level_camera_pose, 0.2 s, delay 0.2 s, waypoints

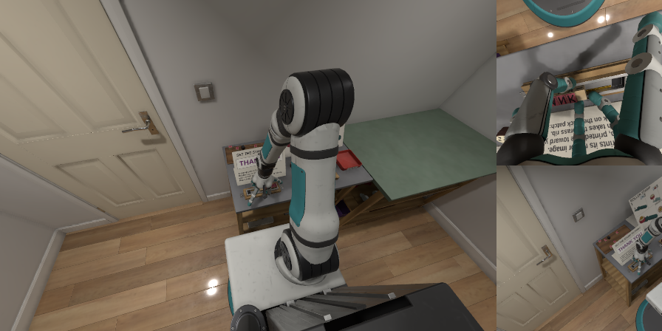R 74 784 436, 0 100 3, -59 -3 81, 32, tips 0 -22 146, 109 -36 133, 15 19 146, -15 21 147, -106 -34 135. Base. Camera 818, 0 80 60, 100 0 0
R518696359500600503441497581032t500500500i500500500m500500500r500500500l500500500 B500500500

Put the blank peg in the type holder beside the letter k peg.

R518692359500600504448497585031i504499496m500501501r502497499l493497494
